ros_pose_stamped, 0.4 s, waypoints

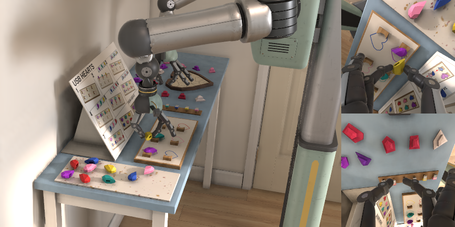R 466 -331 893, -6 14 -99, -100 1 7, 19, tips 0 -19 145, 23 103 129, 0 18 146, -23 96 135. L 426 90 878, -4 -2 -100, 87 48 -5, 21, tips 0 20 144, 23 -80 145, 0 -18 146, -23 -87 142. Base. Camera 77 1500 1669, 17 -88 -44, -97 -22 5
right_pose: {position: {x: 0.4662, y: -0.3313, z: 0.8931}, orientation: {x: -0.700, y: 0.710, z: 0.073, w: 0.027}}
right_gripper: {position: 0.0194}
right_thumb: {thumb_x: 0.0000, thumb_y: -0.0194, thumb_z: 0.1446}
right_index: {index_x: 0.0230, index_y: 0.1028, index_z: 0.1289}
right_middle: {middle_x: 0.0000, middle_y: 0.0176, middle_z: 0.1464}
right_ring: {ring_x: -0.0230, ring_y: 0.0957, ring_z: 0.1351}
left_pose: {position: {x: 0.4261, y: 0.0901, z: 0.8784}, orientation: {x: -0.507, y: -0.862, z: 0.019, w: 0.014}}
left_gripper: {position: 0.0209}
left_thumb: {thumb_x: 0.0000, thumb_y: 0.0203, thumb_z: 0.1445}
left_index: {index_x: 0.0230, index_y: -0.0798, index_z: 0.1448}
left_middle: {middle_x: 0.0000, middle_y: -0.0183, middle_z: 0.1460}
left_ring: {ring_x: -0.0230, ring_y: -0.0866, ring_z: 0.1416}
base: {forward: 0.0000, left: 0.0000, turn_left: 0.000}

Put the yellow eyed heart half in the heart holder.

right_pose: {position: {x: 0.4662, y: -0.3314, z: 0.8930}, orientation: {x: -0.700, y: 0.710, z: 0.073, w: 0.027}}
right_gripper: {position: 0.0202}
right_thumb: {thumb_x: 0.0000, thumb_y: -0.0196, thumb_z: 0.1446}
right_index: {index_x: 0.0230, index_y: 0.1025, index_z: 0.1294}
right_middle: {middle_x: 0.0000, middle_y: 0.0182, middle_z: 0.1462}
right_ring: {ring_x: -0.0230, ring_y: 0.0997, ring_z: 0.1315}
left_pose: {position: {x: 0.4201, y: 0.0107, z: 0.8777}, orientation: {x: -0.145, y: -0.989, z: 0.024, w: 0.002}}
left_gripper: {position: 0.0063}
left_thumb: {thumb_x: 0.0000, thumb_y: 0.0113, thumb_z: 0.1410}
left_index: {index_x: 0.0230, index_y: -0.0795, index_z: 0.1450}
left_middle: {middle_x: 0.0000, middle_y: -0.0028, middle_z: 0.1401}
left_ring: {ring_x: -0.0230, ring_y: -0.0888, ring_z: 0.1406}
base: {forward: 0.0000, left: 0.0001, turn_left: 0.000}
